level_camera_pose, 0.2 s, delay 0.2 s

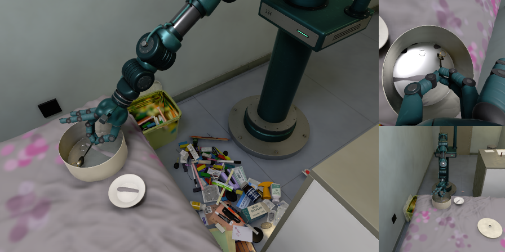R -297 708 541, -60 70 -38, -80 -50 33, 0, tips 0 -9 143, 35 103 129, 12 1 141, -12 1 141, -35 103 129. Camera 1346, 0 77 64, 100 0 0
R426677385440570462420450533000t500500500i500500500m500500500r500500500l500500500

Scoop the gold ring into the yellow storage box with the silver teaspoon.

R426677385440570462421452538000t500512498i500502498m500490496r500498499l500502497
